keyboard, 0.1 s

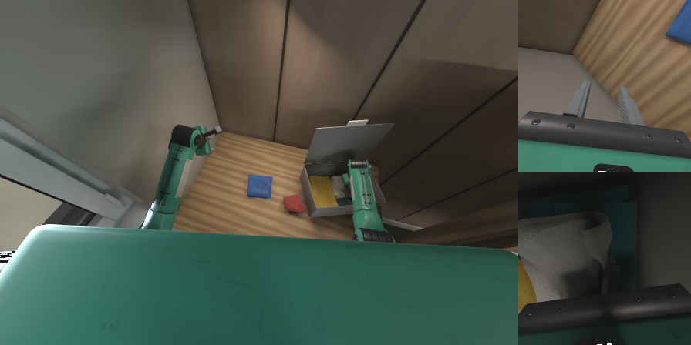R 513 849 442, 32 95 2, 94 -32 10, 9. L -220 597 523, 11 81 57, 19 54 -82, 42. Base. Head 3 58. Camera 1703, 0 85 53, 100 0 0

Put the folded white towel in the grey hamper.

R> d1 f1 l1 z15
